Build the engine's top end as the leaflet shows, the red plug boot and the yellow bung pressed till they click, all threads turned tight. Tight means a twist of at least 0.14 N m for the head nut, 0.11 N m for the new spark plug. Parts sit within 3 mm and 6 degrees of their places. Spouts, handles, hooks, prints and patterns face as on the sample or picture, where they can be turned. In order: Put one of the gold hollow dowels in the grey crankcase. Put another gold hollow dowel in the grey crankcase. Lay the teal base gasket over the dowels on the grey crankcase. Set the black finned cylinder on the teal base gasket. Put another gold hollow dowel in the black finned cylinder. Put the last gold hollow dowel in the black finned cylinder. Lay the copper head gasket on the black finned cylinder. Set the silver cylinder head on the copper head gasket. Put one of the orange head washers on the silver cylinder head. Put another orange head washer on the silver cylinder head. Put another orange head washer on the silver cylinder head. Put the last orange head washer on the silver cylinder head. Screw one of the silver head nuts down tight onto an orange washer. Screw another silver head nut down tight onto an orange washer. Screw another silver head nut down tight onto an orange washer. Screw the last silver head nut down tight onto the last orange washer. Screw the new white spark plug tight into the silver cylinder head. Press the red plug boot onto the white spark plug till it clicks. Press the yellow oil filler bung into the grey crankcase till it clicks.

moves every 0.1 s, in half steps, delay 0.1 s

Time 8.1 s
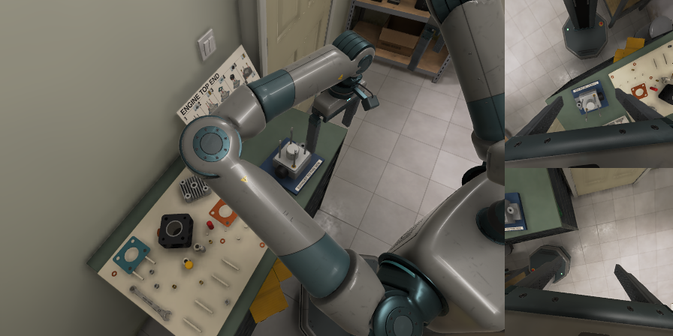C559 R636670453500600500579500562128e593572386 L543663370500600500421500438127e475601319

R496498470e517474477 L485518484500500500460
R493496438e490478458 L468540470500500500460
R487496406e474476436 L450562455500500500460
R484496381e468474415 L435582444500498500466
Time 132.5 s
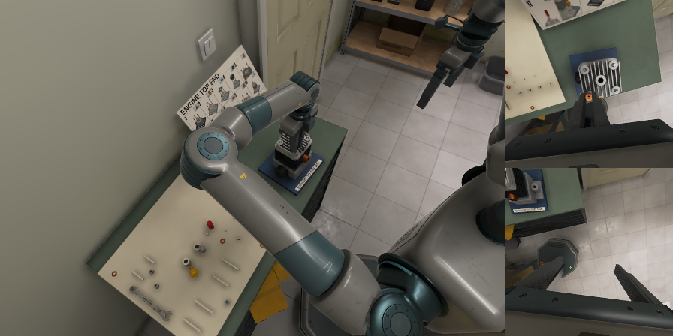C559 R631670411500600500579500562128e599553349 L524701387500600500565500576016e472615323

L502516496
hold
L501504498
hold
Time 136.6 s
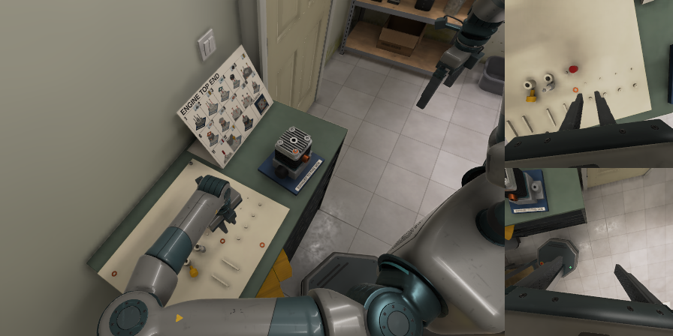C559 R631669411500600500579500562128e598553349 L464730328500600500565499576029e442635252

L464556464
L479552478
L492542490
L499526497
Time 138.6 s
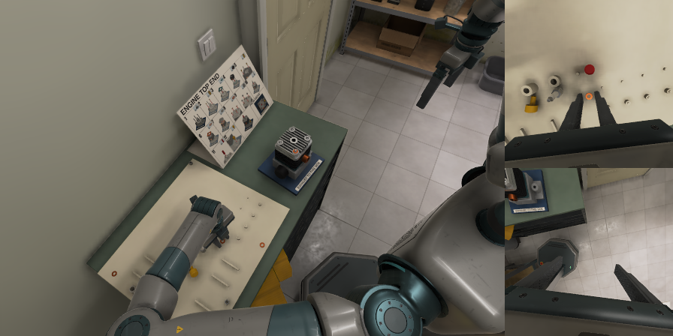C559 R631669411500600500579500562128e598554349 L457746322500600500565500576029e442644245

hold
hold
hold
L503502499500500500471
hold
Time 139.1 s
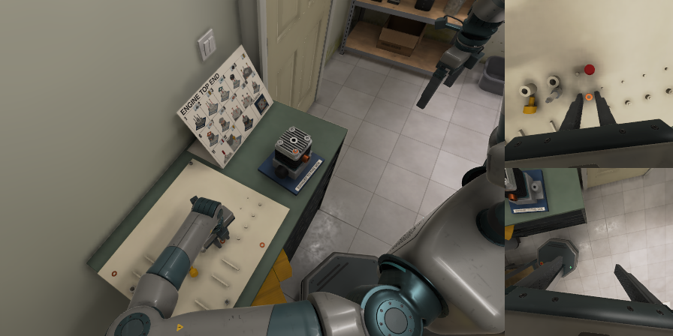C559 R631669411500600500579500562128e598554349 L457746322500600500565500576028e442644246

hold
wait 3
L504486502
L506468505
L520440524
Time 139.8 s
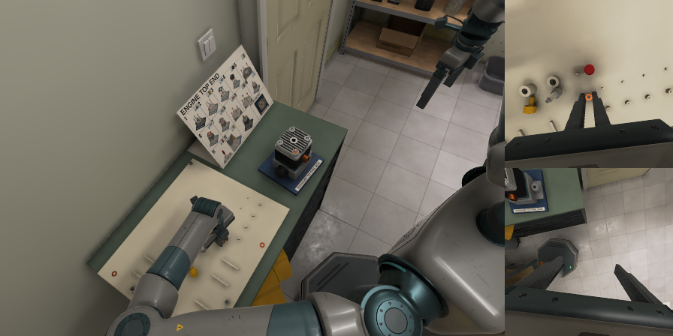C559 R631669411500600500579500562128e598554349 L457745322500600500565500576017e442644246

L538422546
L555414569e500454572
L563416584e504450594
L570422593e508450604
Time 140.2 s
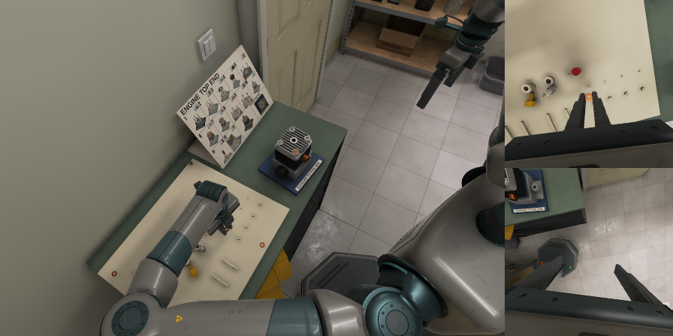C559 R631669411500600500579500562128e599553350 L465731333500600500565500576017e442636256

L573428595
L573430595
L572430594
L573430595e530456608
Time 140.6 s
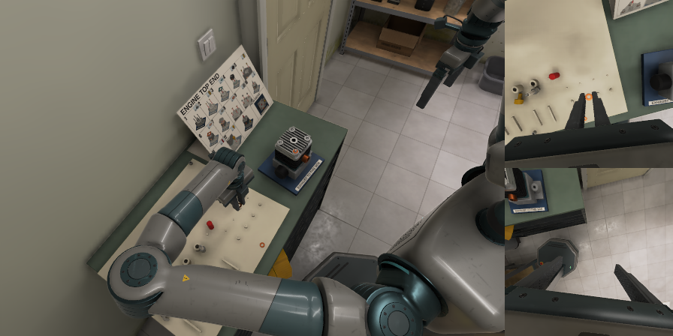C559 R631669411500600500579500562128e598553349 L477719349500600500565500576017e445628275

L573432595e535456606
L575434596e542458607
L574436597e545466604
L574438597e551468605
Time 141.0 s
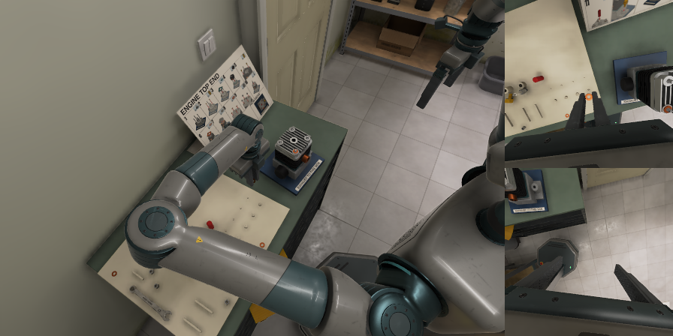C559 R631669411500600500579500562128e598553349 L490707366500600500565500576017e452621293

L575440600e557470603
L575444600e563474603
L577448601e568478601
L578458604e575484602
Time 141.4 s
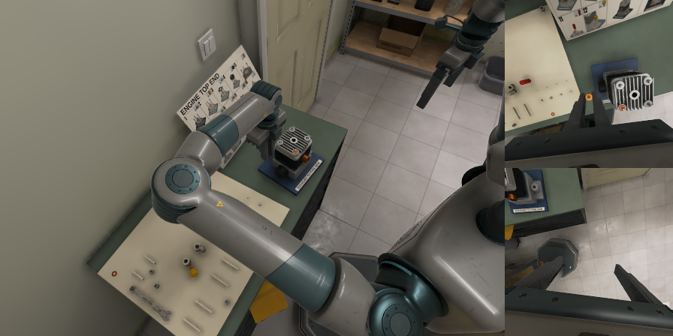C559 R631669411500600500579500562128e598553349 L501698382500600499565501576017e460616307

L580466604
L576482603
L574494597
L564510582
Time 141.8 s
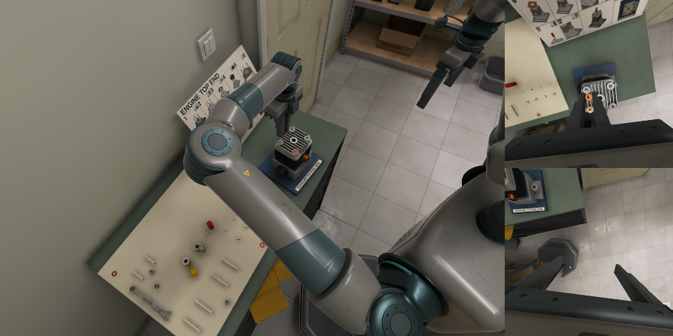C559 R631670411500600500579500562128e598553349 L515693401500600499565501576017e473614324

L550524564
L530534540
L512536517
L504524502
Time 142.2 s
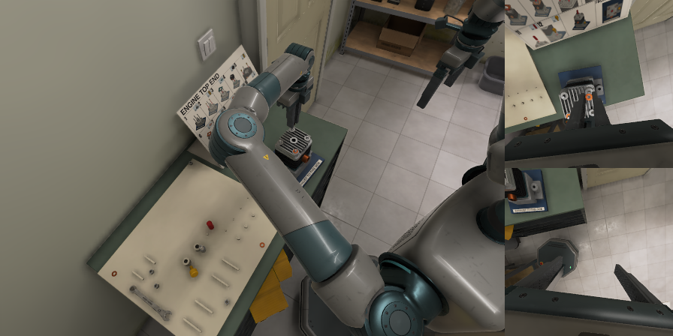C559 R631670411500600500579500562128e598553349 L523698412500600499565501576017e484618336

L500510496
hold
hold
hold
hold
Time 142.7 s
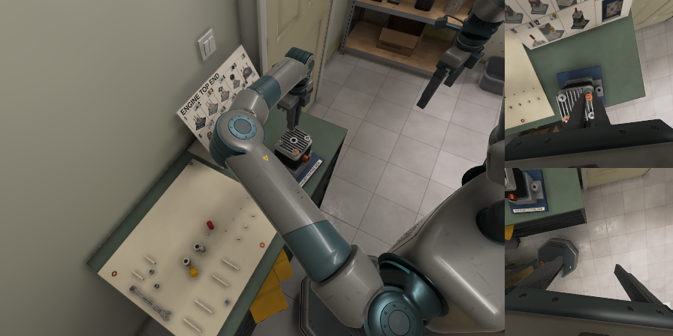C559 R631670411500600500579500562128e599553349 L523700412500600500565500576017e484620337

hold
L497498497
L498500495
hold
hold
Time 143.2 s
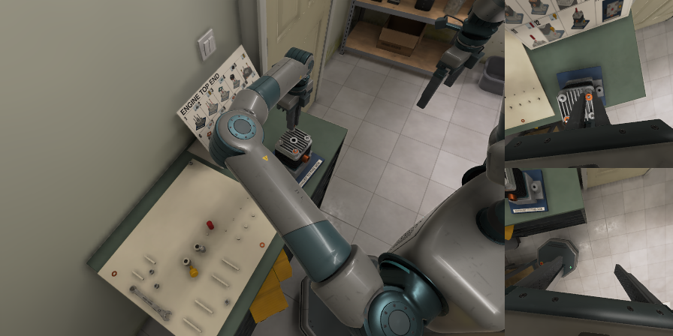C559 R631670411500600500579500562128e599553349 L523700411500600500565500576017e484620337

L499498497
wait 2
L501504498
L501510498
L501516498
L499514497
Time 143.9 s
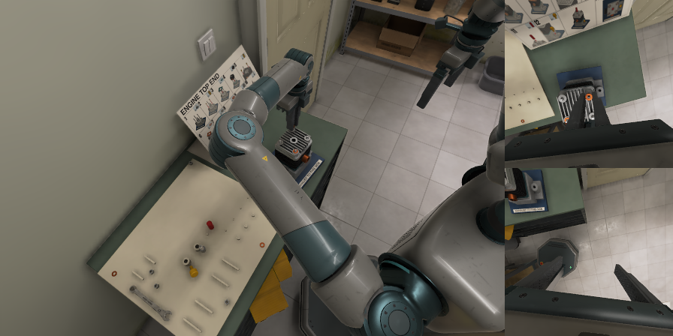C559 R631670411500600500579500562128e599553349 L523702412500600500565500576017e484621337

L500510496
hold
hold
L501498498
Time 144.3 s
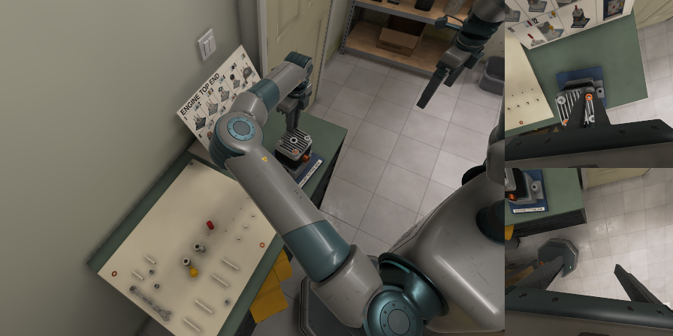C559 R631670411500600500579500562128e599553349 L523703411500600500565500576017e483622337

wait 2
L501502498
L501504498
L500506496
L500506496
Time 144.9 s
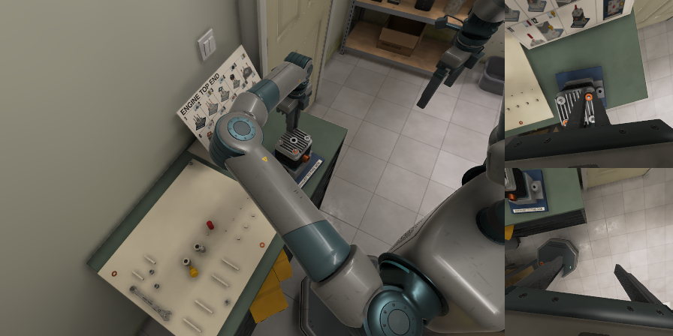C559 R631670411500600500579500562128e599553349 L523704412500600500565500576017e483622337

hold
L501502498
hold
hold
hold
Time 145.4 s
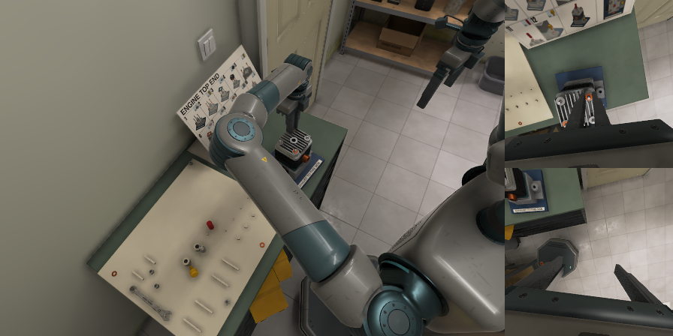C559 R631670411500600500579500562128e599553349 L523705411500600500565500576017e483622337

L501500498500500500512
hold
hold
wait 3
L500482496
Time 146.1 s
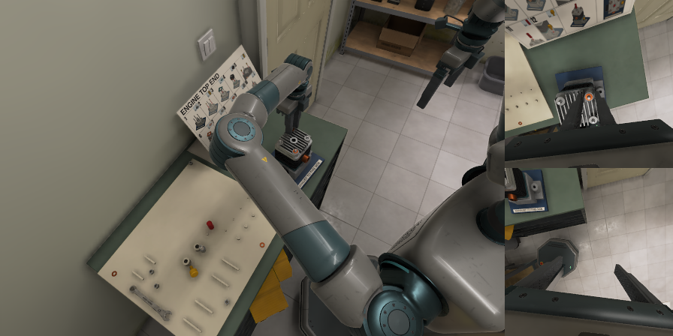C559 R631670411500600500579500562128e599553349 L523705411500600500565500576029e483623337

L502466490
L509442471
L517434444
L524442412
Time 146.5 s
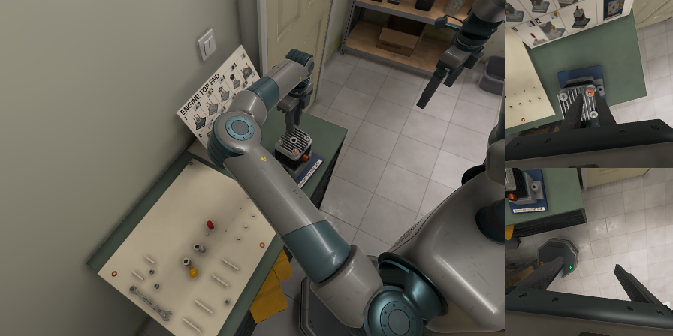C559 R631670411500600500579500562128e599553349 L523699409500600500565500576029e483620336

L529462388
L525488373e456466438
L514510368e451476434
L496528369
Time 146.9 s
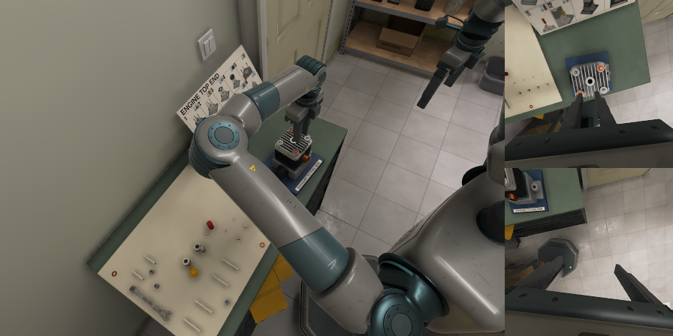C559 R631670411500600500579500562128e599553349 L528693390499600501565500576029e477611326

L479540372
L466550377
L457556382
L450560387
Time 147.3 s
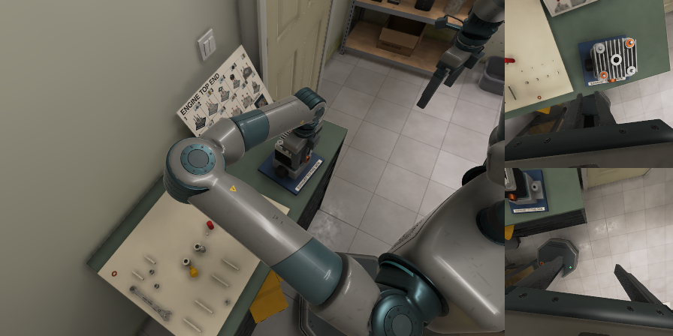C559 R631670411500600500579500562128e599553349 L524700369500600501565500576029e466610313

L445560394
L441562397e442540410
L439564398e446542405
L438566399e450548403
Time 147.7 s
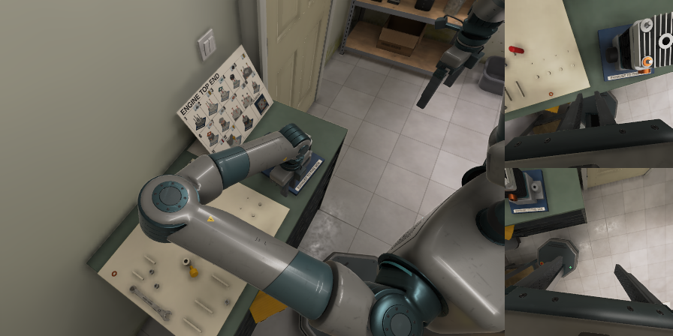C559 R631669411500600500579500562128e599553349 L514711350500600500565500576029e455617298

L437566401e454550398
L438566404
L441564407
L446564416
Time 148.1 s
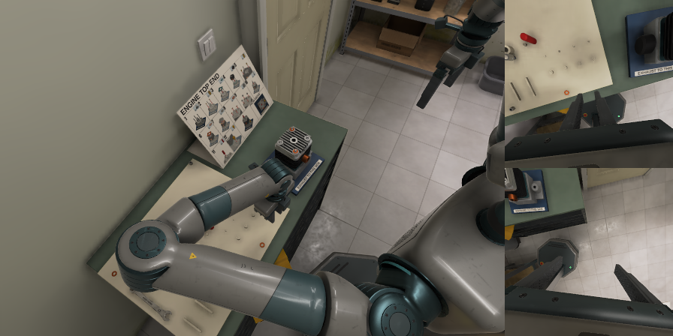C559 R631669411500600500579500562128e599553349 L502723333500600500565500576029e447625280

L451562425e480548408
L460562438e486542425
L469562451e493542448
L483556470e493548468
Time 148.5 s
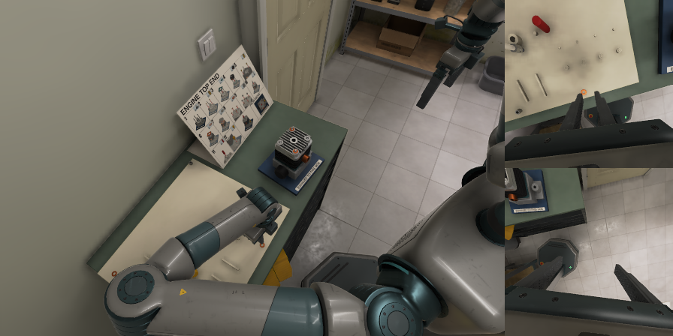C559 R631669411500600500579500562128e599553349 L493736320500600500565499576029e442636260

L493548486e493554481
L499528497e497540497
Le498522499
hold
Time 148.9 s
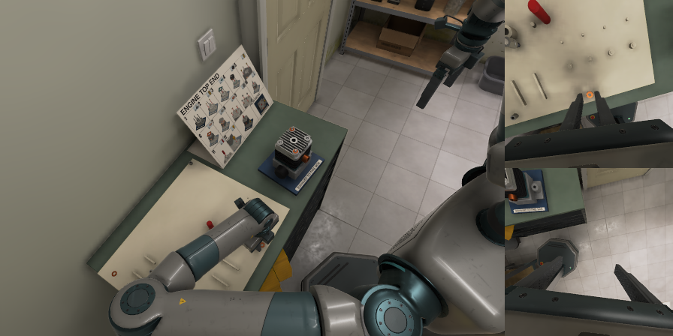C559 R631669411500600500579500562128e598553349 L492743318500600500565500576029e441643258

hold
hold
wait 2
L504498502
L505498502
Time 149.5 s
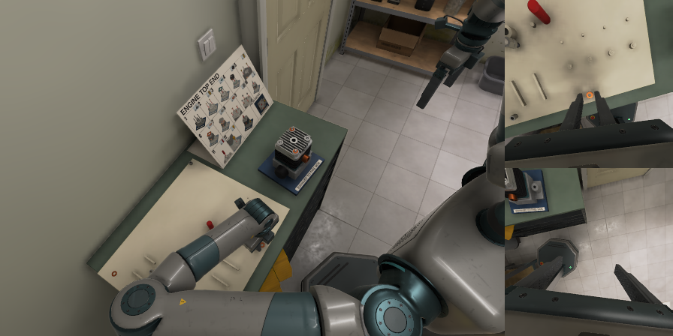C559 R631669411500600500579500562128e598554349 L492743318500600500565500576029e441643258

hold
hold
hold
L503508499
